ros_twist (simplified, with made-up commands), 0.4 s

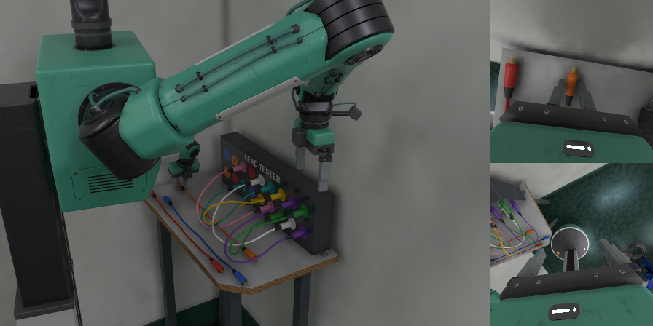R 489 -108 1220, 0 0 -100, 0 -100 0, 110. L 333 709 822, -9 41 -91, 98 21 -1, 30. Base. Camera 20 -1059 1738, 28 86 -42, 95 -31 0

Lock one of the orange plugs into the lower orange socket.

right_twist: {linear: {x: 0.000, y: 0.000, z: 0.000}, angular: {x: 0.00, y: 0.00, z: 0.00}}
right_gripper: {position: 0.110}
left_twist: {linear: {x: -0.001, y: -0.001, z: -0.014}, angular: {x: 0.00, y: 0.00, z: 0.00}}
left_gripper: {position: 0.000}
cmd_vel: {linear: {x: 0.000, y: 0.000}, angular: {z: 0.000}}
